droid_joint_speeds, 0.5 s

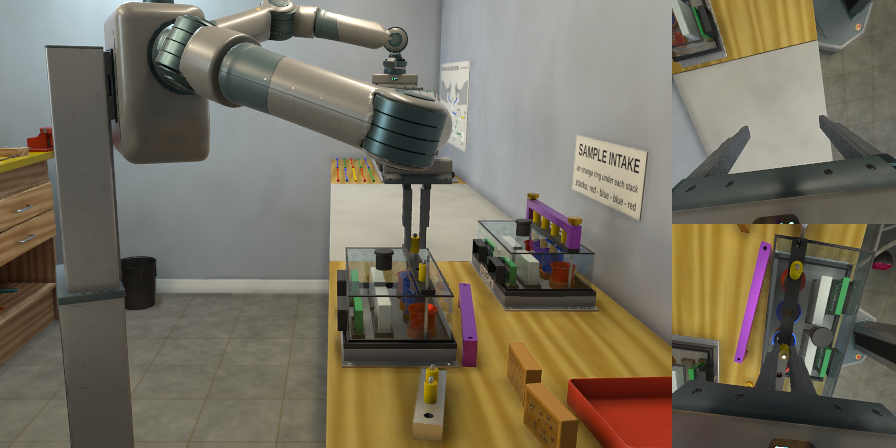R joints 61 61 -69 125 75 -94 -5, 477 -320 167, 0 0 -100, -92 40 0, 17. L joints 111 28 -123 66 116 -78 93, 749 275 327, 0 0 -100, -89 46 0, 128. Torso joints 864. Base. Camera -164 -1388 483, 39 89 -22, 92 -40 0

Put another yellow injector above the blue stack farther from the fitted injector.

[-0.07, -0.01, -0.03, -0.05, -0.08, 0.07, -0.03, 1.00, -0.01, -0.01, 0.00, -0.03, 0.00, -0.01, -0.01, 0.00, -0.001, 0.000, 0.000, 0.000]
